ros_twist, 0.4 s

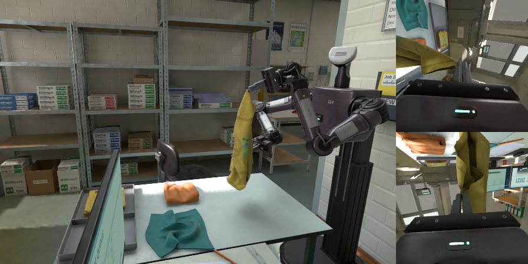R 549 -42 255, 93 30 -21, -30 95 0, 4. L 593 36 583, 92 -8 -38, 38 -3 93, 0. Base. Camera 1134 1093 662, -26 -94 -24, -97 26 2

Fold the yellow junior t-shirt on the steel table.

right_twist: {linear: {x: 0.000, y: -0.002, z: 0.001}, angular: {x: 0.00, y: 0.01, z: 0.00}}
right_gripper: {position: 0.044}
left_twist: {linear: {x: 0.000, y: 0.000, z: 0.000}, angular: {x: 0.00, y: 0.00, z: 0.00}}
left_gripper: {position: 0.001}
cmd_vel: {linear: {x: 0.000, y: 0.000}, angular: {z: 0.000}}
